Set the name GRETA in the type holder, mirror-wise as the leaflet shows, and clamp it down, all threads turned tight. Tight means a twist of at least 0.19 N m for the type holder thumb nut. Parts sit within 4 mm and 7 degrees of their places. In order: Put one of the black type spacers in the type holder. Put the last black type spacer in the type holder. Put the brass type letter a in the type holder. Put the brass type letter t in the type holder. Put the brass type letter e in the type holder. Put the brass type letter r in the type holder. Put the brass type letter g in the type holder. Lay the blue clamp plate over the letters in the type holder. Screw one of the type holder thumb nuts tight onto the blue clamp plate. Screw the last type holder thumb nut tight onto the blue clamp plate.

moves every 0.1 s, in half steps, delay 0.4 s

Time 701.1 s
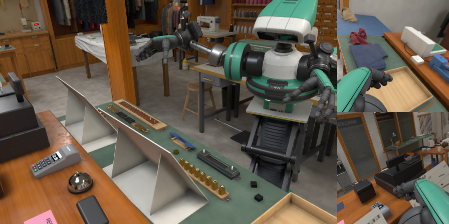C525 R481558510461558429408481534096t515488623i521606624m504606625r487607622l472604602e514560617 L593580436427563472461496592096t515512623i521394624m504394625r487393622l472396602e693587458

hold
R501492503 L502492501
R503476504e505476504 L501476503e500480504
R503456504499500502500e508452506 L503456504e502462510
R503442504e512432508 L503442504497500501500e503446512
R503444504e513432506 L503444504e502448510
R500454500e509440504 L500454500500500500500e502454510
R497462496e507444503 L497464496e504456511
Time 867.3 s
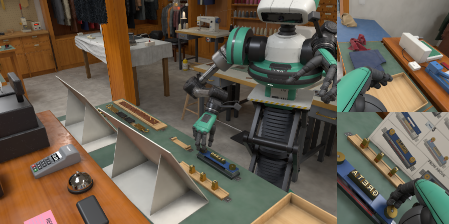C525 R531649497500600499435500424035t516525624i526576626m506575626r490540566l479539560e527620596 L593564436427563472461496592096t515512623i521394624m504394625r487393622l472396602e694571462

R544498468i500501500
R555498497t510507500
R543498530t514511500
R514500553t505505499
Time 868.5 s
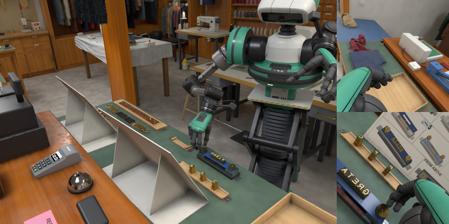C525 R526649496500600500435500424029t515525624i524569625m506569625r490540566l479539560e525618598 L594564437427562472461496592096t515512623i521394624m504394625r487393622l472396602e694571462

R548498530t516507501
R518500551t510506500
R482500551t501501500
R457502535
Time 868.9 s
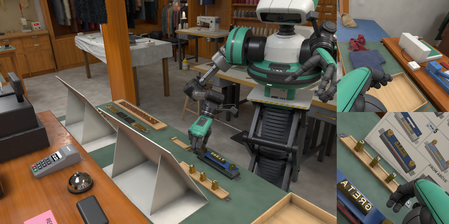C525 R528649490500600501434501425035t502519623i524569625m506569625r490540566l479539560e527620589 L593564437427563472461496592096t515512623i521394624m504394625r487393622l472396602e694571462

R446504505t498499500m499488497
R454506476i497495500m500493498
R485500448m500499500
R512498443i500499500
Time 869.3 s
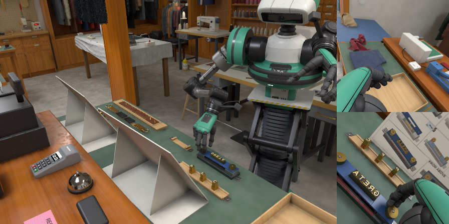C525 R531649496501600499435500424034t517526624i526572625m507577627r490540566l479539560e527620596 L594564436427562472461496592096t515512623i521394624m504394625r487393622l472396602e694571462

R515498463m500502501
R511498481t509507500i500501500
Rt516511501m500501500
Rt518513501
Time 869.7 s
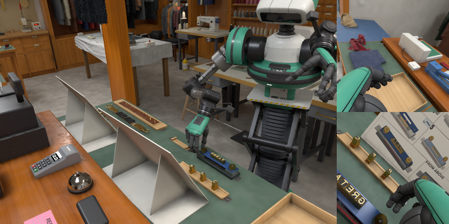C525 R524649493501600500434501425030t514523624i524569626m506567625r490540566l479539560e526619593 L593564437427563471461496592096t515512623i521394624m504394625r487393622l472396602e694571462

Rt521515500
R525500494t523517499
R547500500t525519499
R554502517t526519498e507504514
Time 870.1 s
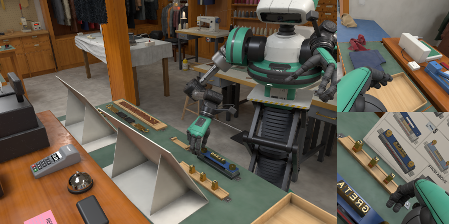C525 R525649489500600501434501424039t502515624i524569625m506569625r490540566l479539560e527620589 L593564437427562471461496592096t515512623i521394624m504394625r487393622l472396602e694571462

R536506540t523517497
R497502552t497498500
R466500548t488491502
R450502521t487490502m499491498
R448502488i498495499m499490498
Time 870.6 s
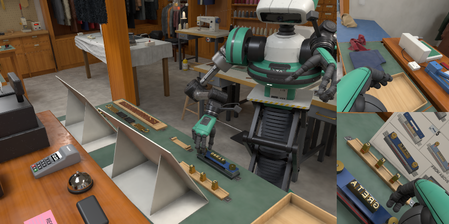C525 R532649491501600500435500424024t524530624i524569625m506569625r490540566l479539560e528621589 L593564437427563471461496592096t515512623i521394624m504394625r487393622l472396602e694571462

R473498458i498493499m500497499
R503498442i500498500m500501500
R534498456
R551498482i500501500
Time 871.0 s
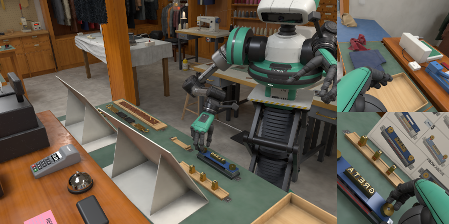C525 R528649497500600500435500424031t518527624i525574626m507571626r490540566l479539560e525618598 L593564436427562472461496592096t515512623i521394624m504394625r487393622l472396602e694571462

R552500516t514509500
R532502544t513510500
R498500555t503503500
R467500546t499499500
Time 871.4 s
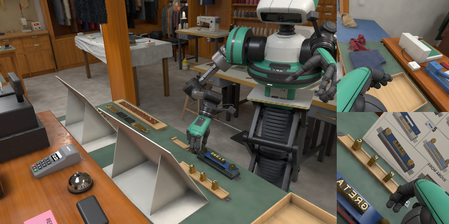C525 R526649490500600501434501425037t503517624i524568626m506569625r490540566l479539560e527620590 L593564437427563472461496592096t515512623i521394624m504394625r487393622l472396602e694571462

R453502520m499490498e480478524
R448504488t498498500m499489498e485488490
R472500458i498493499m500497499
R503498442i500498500m500501500
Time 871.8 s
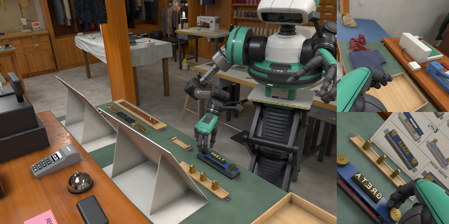C525 R533649495500600499435500424032t518527624i524570625m507578627r490540566l479539560e527620595 L594564436427562472461496592096t515512623i521394624m504394625r487393622l472396602e694571462

R534498456
R552498483t506505500i501501500
R550498515t514509501i500501500
R532500544t512510500
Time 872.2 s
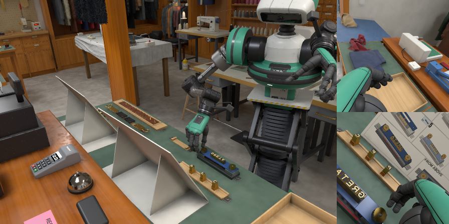C525 R524649494501600500434500425029t515524624i523569625m506567625r490540566l479539560e525618595 L593564437427563471461496592096t515512623i521394624m504394625r487393622l472396602e694571462

R496500554t502503500
R466502548t499499500
R453502520t497498500m499490498
R450504489i498495499m499490498
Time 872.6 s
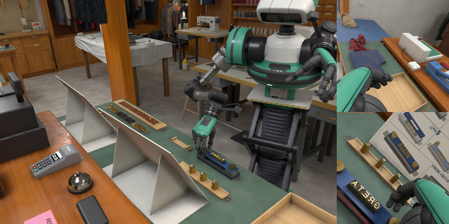C525 R532649490501600500435500424032t514523625i524569625m506569625r490540566l479539560e528621589 L593564437427563472461496592096t515512623i521394624m504394625r487393622l472396602e694571462

R473500458500496500500i498493499m500498500
R503498442500488500500i500498500m500501500
R534498456500484500500
R553498486500484500500t505504500i500501500
